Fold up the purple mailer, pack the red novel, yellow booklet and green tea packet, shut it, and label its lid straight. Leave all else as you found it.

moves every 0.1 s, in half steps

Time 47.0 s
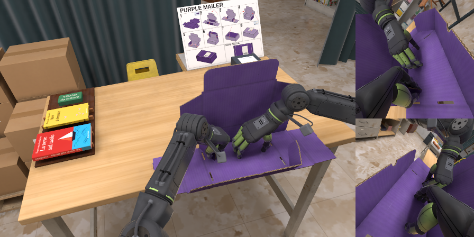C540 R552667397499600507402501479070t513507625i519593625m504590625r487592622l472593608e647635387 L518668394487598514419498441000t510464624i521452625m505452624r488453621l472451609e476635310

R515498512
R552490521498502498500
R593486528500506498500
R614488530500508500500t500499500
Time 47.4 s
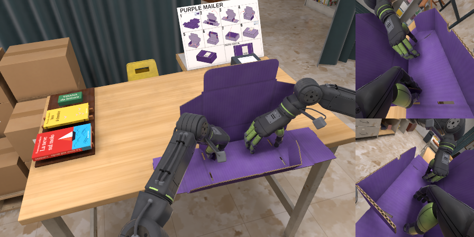C540 R566665401501600506402502482072t515504625i521590626m504590625r487592622l472593608e656635387 L518668395487598514419497441000t511465624i521452625m505452623r488453621l472451609e476635310

R616490530500506500500
R614494532496506500500e597498486 L504530498
R614496534494506503500
R614498534494508505500
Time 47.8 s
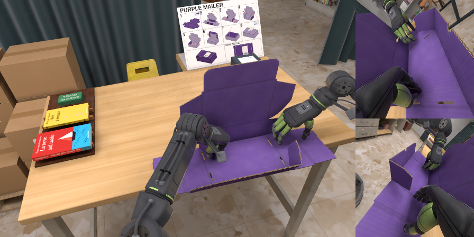C540 R590664408499600504401499486072t515503625i521590626m504590625r487592622l472593608e677636385 L518668395487598514419497441000t511465624i521453625m505453623r488453621l472451609e476635310

R611500539492508503500
R590498553492506503500
R562498570490506505500
R521502588490508505500
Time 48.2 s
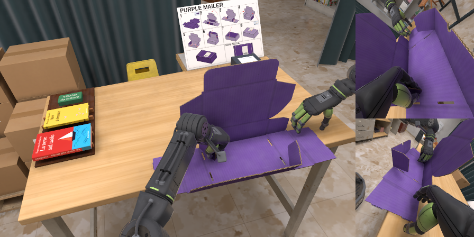C540 R607664420495600498400495492072t515503625i521590626m504590625r487592622l472593608e688637380 L518668395486598514419497441000t511465624i521453625m505453623r488453621l472451609e476635310

R480506595492506503500
R436506561496502500500e415486529
R413508513e426492522
R438504460502494500500e480502504
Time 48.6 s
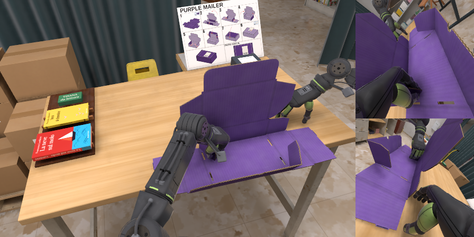C540 R594665429494600495400494493072t515503625i521590626m504590625r487592622l472593608e673636386 L518668395487598514419497441000t511465624i521453625m505453623r488453621l472451609e476635310

R476502426502488500500
R489500413500484502500
R475502412500480502500i500501500
R459500416506476503500i500502499
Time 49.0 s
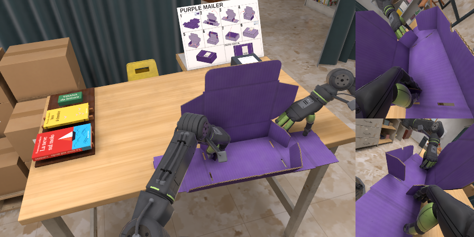C540 R590665411494600496402493481070t515503625i521590626m503587625r487592622l472593608e677639384 L518668394486598514419497441000t511465624i521454624m505453623r488453621l473451609e476635310

R448500423515476505500m500501500
R427504439521482506500m501507500
R413504461526492503500m500512499e463496510
R417502477524510501500i500499500m499510499r500505499e461486512
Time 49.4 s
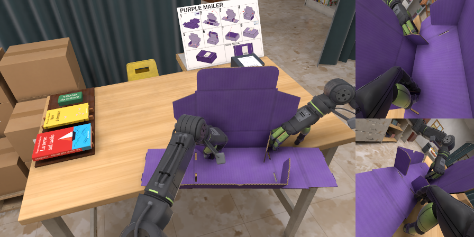C540 R579665401486598511404490473072t515503625i521591625m505589625r488583623l472593608e676641384 L516668394486598515420498439000t506468624i521457623m505455623r488455620l477455608e476635308

R426500486518522496500m499507499r499508499e455476515
R449498493512518495500m498507500
R475496495503502494500r500513498 Li500501499r500500499l497497501
R520494500491482493500m497505500r500512498 Lt511475489i500500499r500498500l497495500
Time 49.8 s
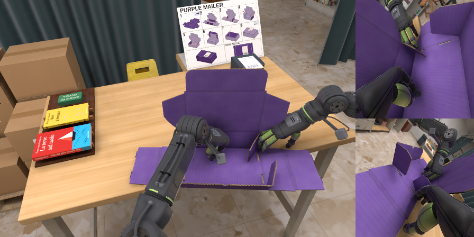C540 R573666400489598516402492482073t515503625i521591625m505593625r487587622l472593608e672639385 L518669394486598514420497441000t508458621i519464619m505451624r488455620l475453608e476636309

R553494505479468492500r500513497 Lt510475489
R569496521475480491500r500508498
R567498541477500492500m501497500r500499500 Li500501500m500508497
R551500549483512494500m501496500r500495501
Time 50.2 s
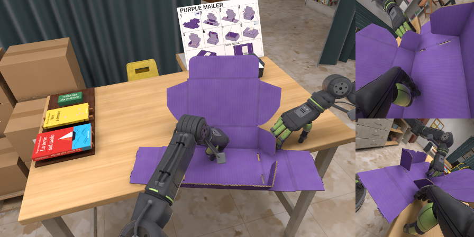C540 R586665405492600498404492474074t515503625i521591625m503594625r487596620l472593608e676640384 L518669394486598514419497441000t508458622i520463619m505450624r488453620l472449608e476636310

R535500547489514495500m501496500r500494501
R519498530494510497500 Li500502499
hold
R500500502500500500500
